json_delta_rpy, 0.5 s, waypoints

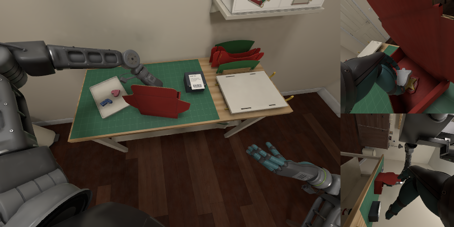R 441 -246 158, 58 72 -37, -66 69 31, 96, tips 15 -12 123, 21 106 124, 4 106 125, -13 107 122. L 508 270 83, 1 0 -100, -14 99 0, 38, tips 15 -15 124, 24 -81 125, 6 -54 125, -10 -43 58. Base. Camera 215 29 610, 39 20 -90, 46 -89 0

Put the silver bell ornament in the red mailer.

{"right": {"position": {"x": 0.0, "y": -0.1, "z": 0.1}, "ring": {"ring_x": 0.0, "ring_y": -0.1, "ring_z": 0.0}}, "left": {"position": {"x": 0.4, "y": 0.4, "z": -39.3}, "rotation": {"roll": 0.2, "pitch": 0.0, "yaw": 0.2}, "grip": 0.24, "thumb": {"thumb_x": 0.0, "thumb_y": -7.9, "thumb_z": -0.8}, "index": {"index_x": -0.6, "index_y": 5.4, "index_z": -0.3}, "middle": {"middle_x": 0.2, "middle_y": 1.9, "middle_z": -0.8}, "ring": {"ring_x": 0.0, "ring_y": 0.0, "ring_z": 0.1}}, "base": {"forward": 0.3, "left": 0.0, "turn_left": 0.0}}
